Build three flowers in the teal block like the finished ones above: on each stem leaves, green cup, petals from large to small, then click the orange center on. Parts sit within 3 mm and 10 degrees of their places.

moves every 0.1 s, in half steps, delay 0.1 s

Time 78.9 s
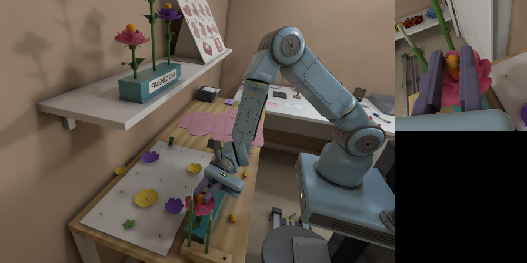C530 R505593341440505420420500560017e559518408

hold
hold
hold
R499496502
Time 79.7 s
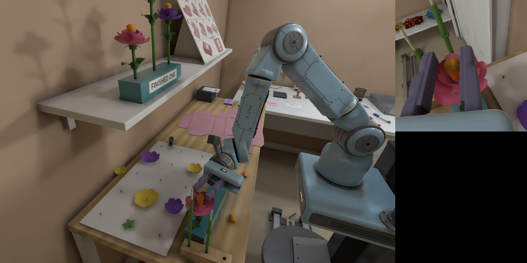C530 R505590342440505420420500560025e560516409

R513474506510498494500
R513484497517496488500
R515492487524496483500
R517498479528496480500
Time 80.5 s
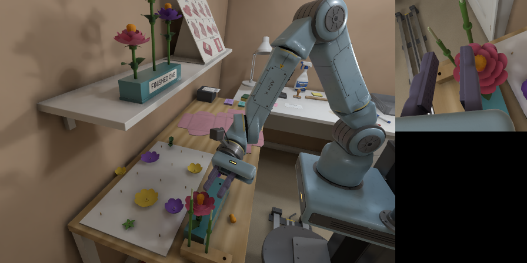C530 R512587337450543425417499555022e577500402

R518524478527516478500
R518528482522522482500
R517530484519524485500
R511528487515522487500
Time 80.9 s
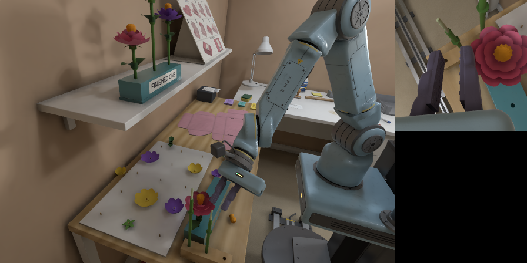C530 R516592333450563441424501565018e582496392

R505524489512518490500
R499520488505512494500
R494514490502506496500
R492510494501504498500
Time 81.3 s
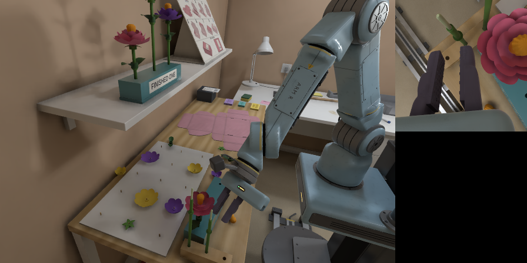C530 R516597330448570451432501574018e585497382

R496506496
hold
hold
hold
R496502496499500502500
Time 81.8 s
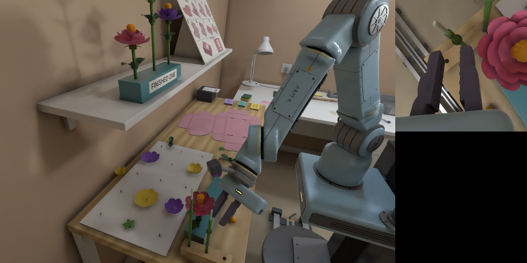C530 R515598329448571452433501575018e584498380

R489504490
R487508485
R487510487
R488510488
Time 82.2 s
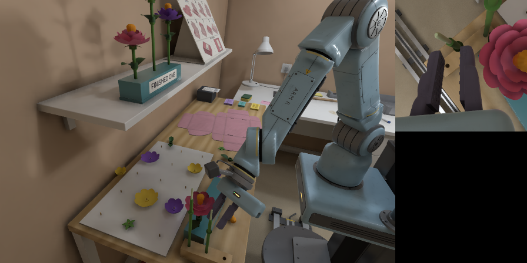C530 R513599328447570452433501575018e583499378

R491506491
R495504493
R498502495
hold
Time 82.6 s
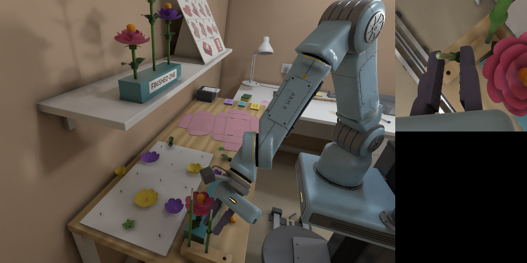C530 R511601325447570452433501575018e581501377

hold
R500500500500500500488
hold
hold
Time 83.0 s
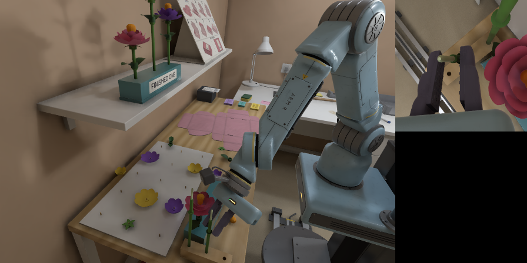C530 R511601325447570452434501575016e581501376

hold
hold
hold
R500498500500500500497
R500490500
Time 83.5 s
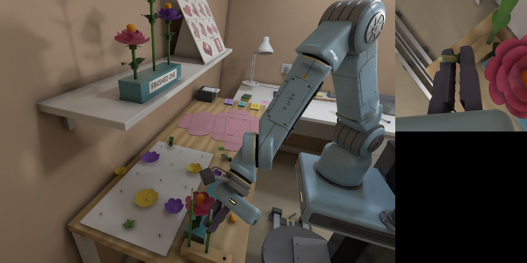C530 R511601325447570452434501575006e581501376

R500478500
R500466500
R500458500
R500462500
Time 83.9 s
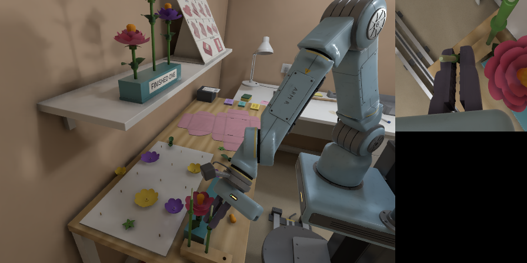C530 R512596325447570452433501575006e583499379

R500472500
R500486500
hold
hold
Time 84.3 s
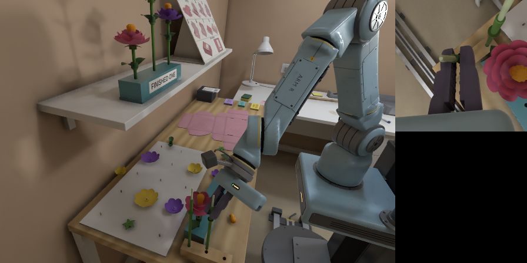C530 R512590325447570452433501575006e585497383

R501488498
R501476498
R500458500
R503442499
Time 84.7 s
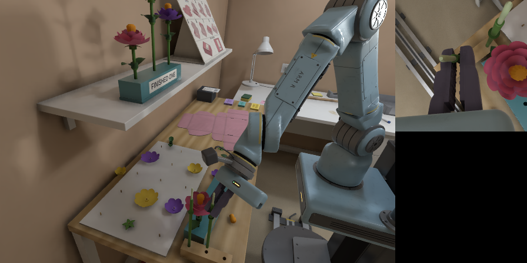C530 R512588325447570452433501575006e586496384

R506424496500504500500
R512414493500510500500
R520412492499518502500
R527422495499526502500e575468479
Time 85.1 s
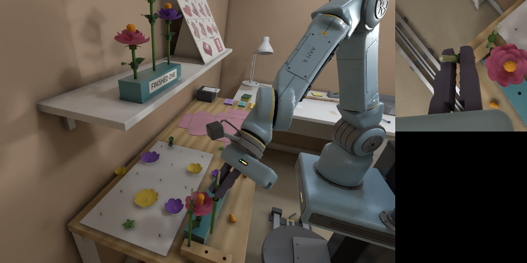C530 R513572324445570454436501577006e592491392

R531438504499530502500e576472477
R530460521500530500500
R523478545500530500500
R516490566502530501500
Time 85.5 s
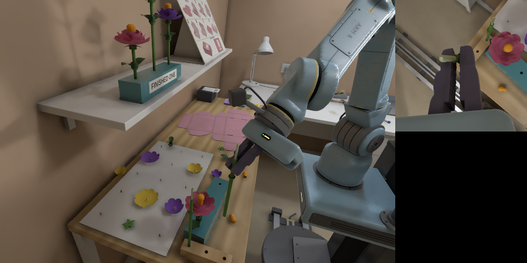C530 R520558326437569466453501588006e607485388

R508500582502534501500
R502506590500536500500
R500510591500536500500
R500514594500536500500
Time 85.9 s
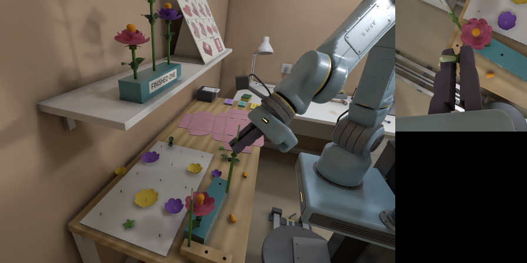C530 R522558342430569483476500597006e616482389

R500516589500536500500
R502518586500536500500
R506524583501536498500
R509532576501536498500
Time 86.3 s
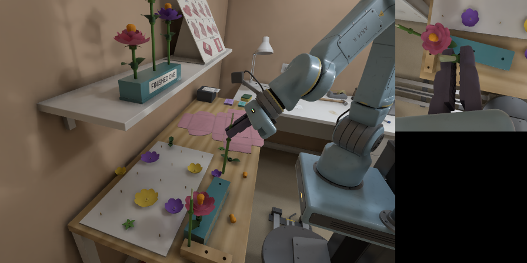C530 R522561362428569502504501600006e619481392

R509546567501536498500
R509558558500536500500
R506566541500532500500
R506570528500526500500e458518455
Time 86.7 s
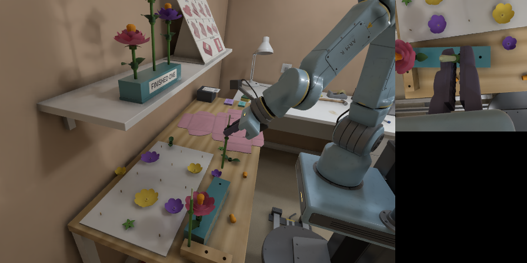C530 R524571377432570521531500595006e615482390

R505564513500516500500e462520455
R504548506500508500500
R502536505
R500524500
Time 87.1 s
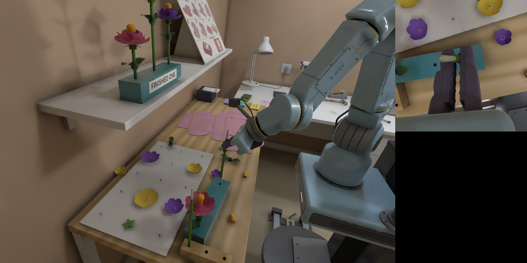C530 R525585382436570531543500590006e607486381

hold
R500502500
hold
hold
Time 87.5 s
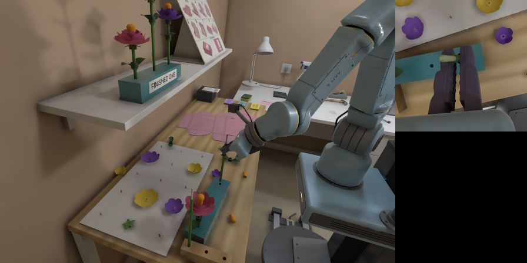C530 R525588382436570531544500590006e605487380

R502504501
R502510501501500498500
R499512502
R500512500
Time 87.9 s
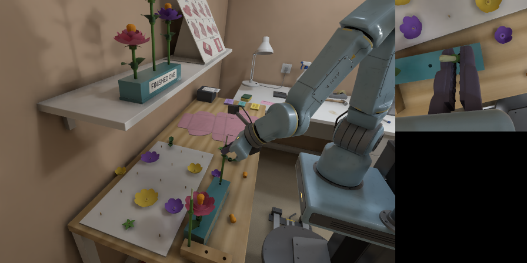C530 R525589382437571531544500590006e604488379

R500510500
R500512500
R500518500
R500524500
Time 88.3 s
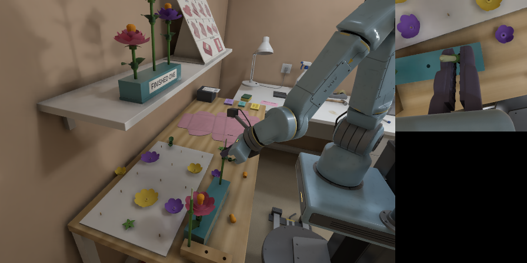C530 R525592382437571531544500590006e603489378

R500526500
R500526500
R500526500
R500524500
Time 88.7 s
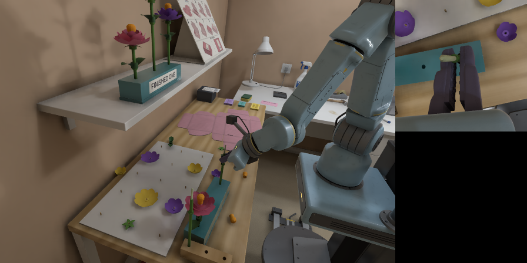C530 R525597382437571531544500590006e599491375

R500518500
R500510500
hold
hold
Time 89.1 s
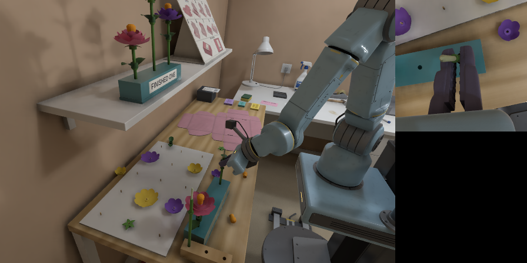C530 R525600382436571531544500590006e596493374

R500502500498500499503
hold
R500502500500500500509
hold
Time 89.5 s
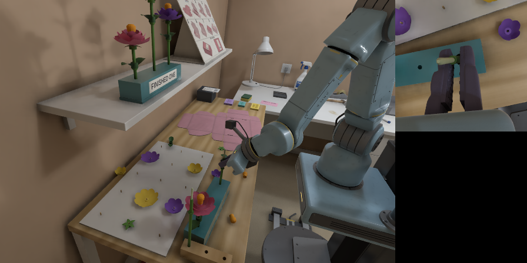C530 R525601382437571531544500590010e595493374

hold
hold
R502498501
R509496500
R518492500
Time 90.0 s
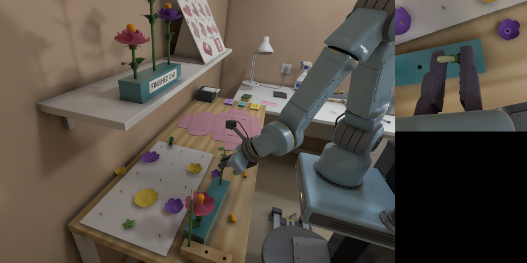C530 R526601382437571531544500590016e596493374

R527486491
R536480486
R545474491
R542470505501502498508
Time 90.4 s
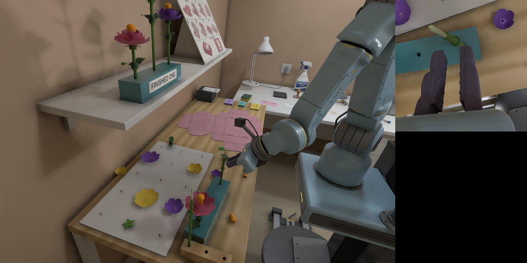C530 R532597380436571531544500590016e601490375

R531468531501506498500
R518472558499512497500
R500480585499520497500
R485486602499526497500
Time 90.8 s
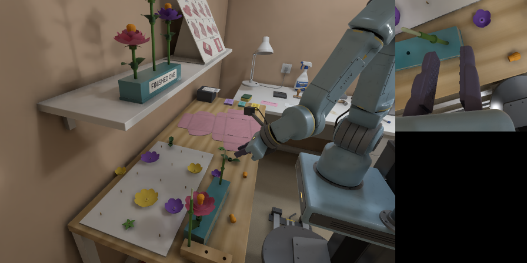C530 R538591389440572535549500587024e609485382

R475496606497528496500
R469508603497528496500
R462522599499528497500
R457534592498530499500
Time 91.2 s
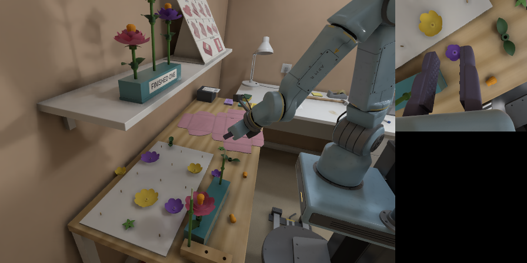C530 R532591412450574545567500575024e605486387

R452548583498532499500
R448560570500532500500
R440566558502532501500
R433566549501532503500
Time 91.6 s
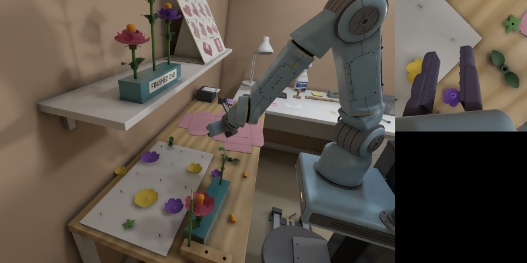C530 R521603429463575555583499556024e586495386

R426560541503532504500
R419552538504534502500
R411544536504534502500
R409534535503534504500
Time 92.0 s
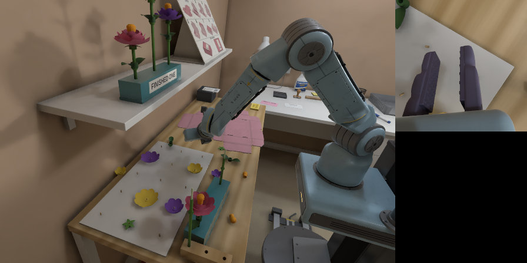C530 R504615439478573565594500533024e565512387

R410526533502532501500
R418522531502528501500
R433520527502520501500e457568546
R448520523502512501500e468556547
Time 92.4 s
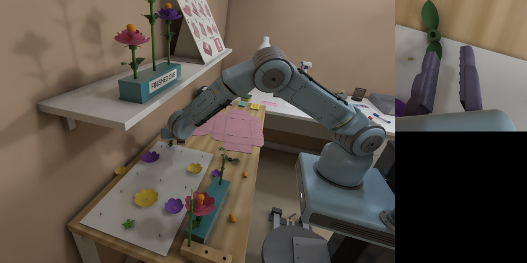C530 R485621447493572569599500510024e550530396

R468516520e480538532
R484512510501502503500e491520518
R496504504
R498502504500500500500
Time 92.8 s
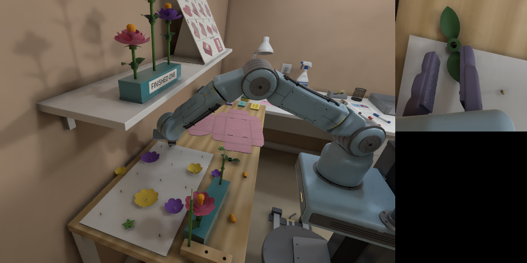C530 R479624450496571570600501505024e546539403

R500500500
hold
R500500500
R500508504
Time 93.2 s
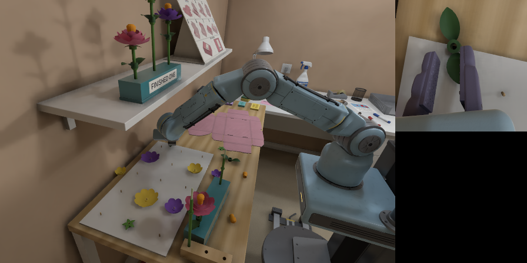C530 R479624450496571570600501506024e546539404

R500516509
R500520513
R497520514
R496518512
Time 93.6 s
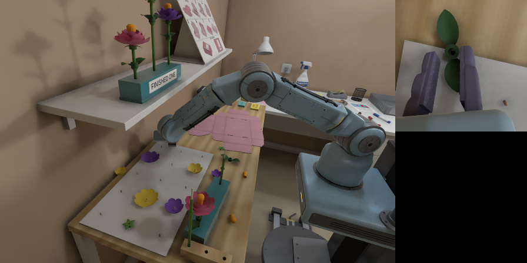C530 R479627452496571570600501506024e545541405

R498516508
R497508505
R496504503
hold
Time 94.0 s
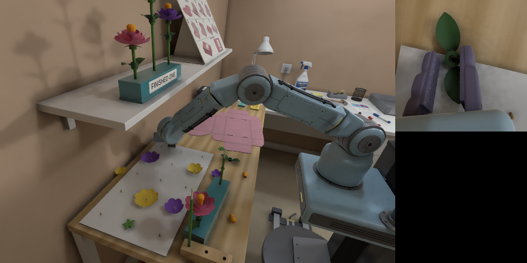C530 R478630454496571570600501506024e544544406

hold
R500500500500500500491
hold
hold
hold
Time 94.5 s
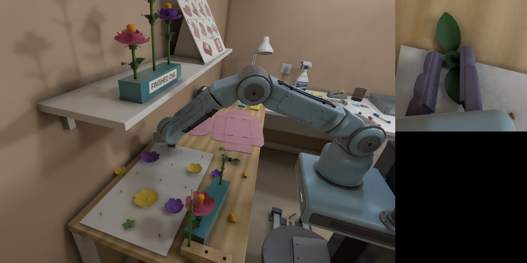C530 R478630454496571570600501506017e543544406

R500498500
R500486500
R500474500
R500480500
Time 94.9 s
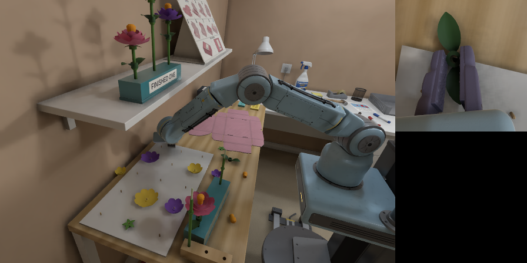C530 R478629454496571570600501506015e544544406

R500492500
hold
hold
hold
R503496495500498500500
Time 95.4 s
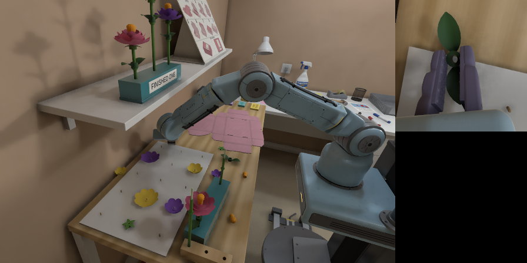C530 R478626454496571570600501506015e545542406

R509488487498494499500
R515484474498486499500
R519484467498478499500
R518486464496472498500
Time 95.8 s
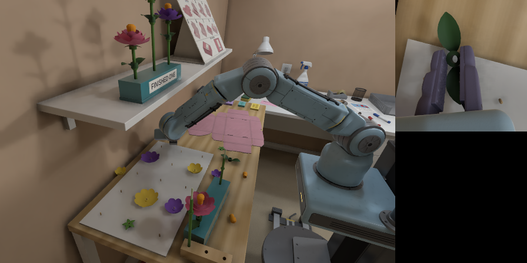C530 R480624451492572569599500511015e547537404

R518488464496468500500
R519488462494464499500
R519488462495464497500
R519488462495464497500
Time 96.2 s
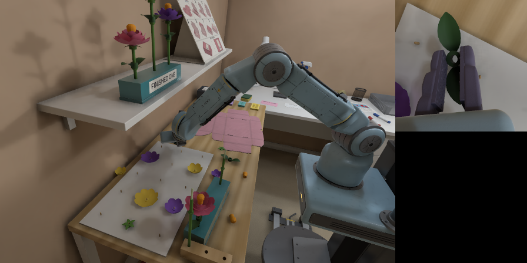C530 R484622443476574563594501534015e552526401

R519490462495464497500
R519488462494464495500
R519486462494464495500
R518486464496464496500
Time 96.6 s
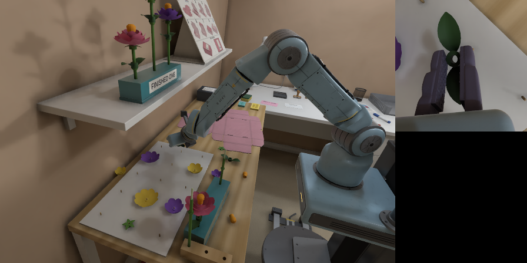C530 R488619434462577551581500559015e559518398

R518486464496464496500
R517484466496464496500
R517482466496464496500
R515482465497466496500
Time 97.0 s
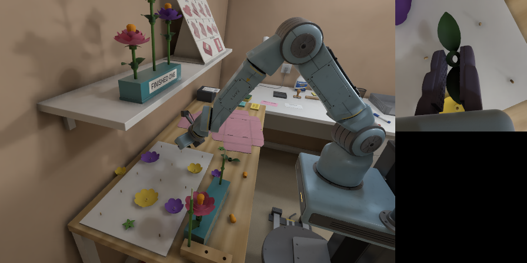C530 R492615427452580536561500579015e565510398

R515480465498464495500
R514476467498462495500
R513474469497464496500
R514472471499464497500
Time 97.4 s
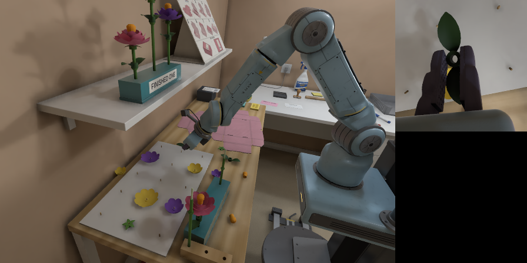C530 R496611419447582521537500593015e571504402

R512472472499464497500
R512470472498464499500
R512470472499464502500
R513470473499464502500
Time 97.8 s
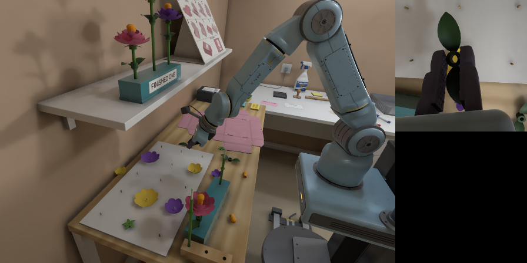C530 R498604412444583505510500600015e578499409

R514468471499464502500
R514468471499462502500
R514468471498462504500
R517468470497464505500
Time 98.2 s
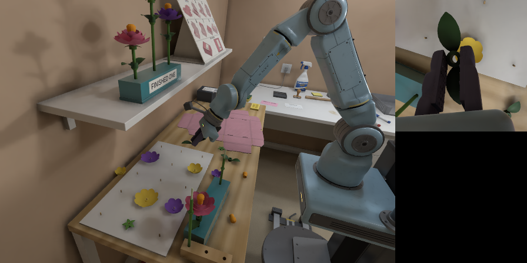C530 R502597406444582490482500598015e585495417

R519466471497464505500
R521468470497464505500
R522472469497464505500
R524472469497464505500
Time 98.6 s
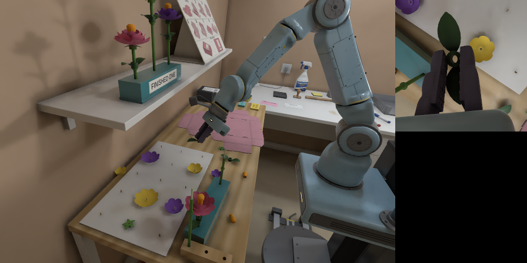C530 R506590399445579473455500589015e591493425

R526472466496464504500
R528474467495464506500
R528476467495464506500e514502534
R528478469496464504500e509502527
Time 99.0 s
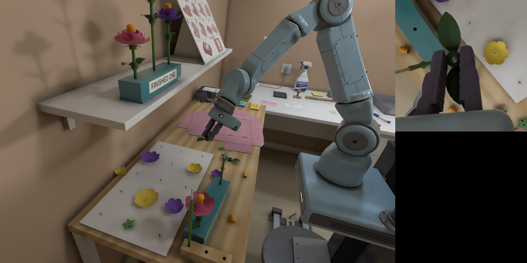C530 R512584392452576457432499574015e596493431

R529480468496464503500e508502520
R529484468495466502500e505504513
R528488469495470502500e505504509
R528494469497478501500e503502508
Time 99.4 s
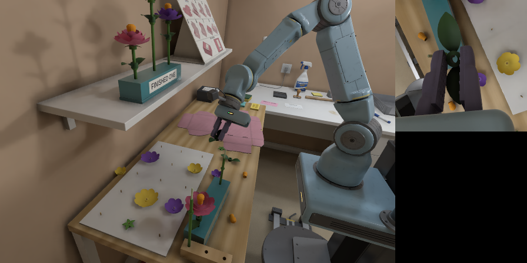C530 R518580385463573443415499553015e598493436

R527502473497484501500e498502508
R517510479e494504508
R507514490500496500500
R504510497
